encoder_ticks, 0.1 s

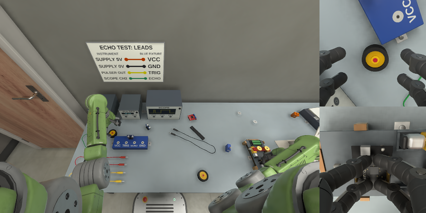R joints 63 -1 51 50 43 -124 -20, 287 -602 856, 0 0 -100, 100 0 0, 0, tips 18 -8 147, 18 8 147, -18 9 147, -18 -8 147. L joints 14 -19 78 41 44 -125 0, 483 296 898, 0 0 -100, -87 50 0, 67, tips 19 42 146, 18 -41 147, -18 -42 147, -18 42 147. Torso joints 757. Base. Head 0 52. Camera 107 -1 1597, 62 0 -79, 0 -100 0
2765,2032,2630,2614,2538,641,1817,0,18,-8,147,18,8,147,-18,9,147,-18,-8,147,2206,1829,2941,2518,2548,625,2050,67,19,42,146,18,-41,147,-18,-42,147,-18,42,147,757,0,0,2048,2048,2636

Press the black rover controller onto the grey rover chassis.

2766,2026,2653,2614,2553,616,1832,1,19,-9,147,18,8,147,-18,7,147,-18,-8,147,2207,1826,2942,2520,2549,624,2049,67,19,41,147,18,-42,147,-18,-42,147,-18,42,147,757,0,0,2048,2048,2636
